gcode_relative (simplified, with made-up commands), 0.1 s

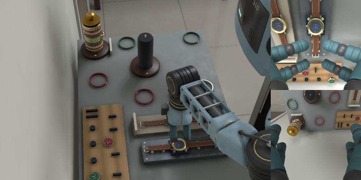R 450 -160 419, 0 0 -100, 0 100 0, 112, tips 19 -66 131, 19 66 131, -19 66 131, -19 -66 131. L 341 192 121, 1 0 -100, 2 100 0, 18, tips 19 17 109, 19 -17 109, -19 -17 109, -19 17 109. Base. Camera 508 799 1057, -5 -64 -77, -99 10 -2

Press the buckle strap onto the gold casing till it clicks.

T2 G91 G1 X-0.1 Y-0.3 Z0.5 A0.0 B0.0 C0.0 S18.1
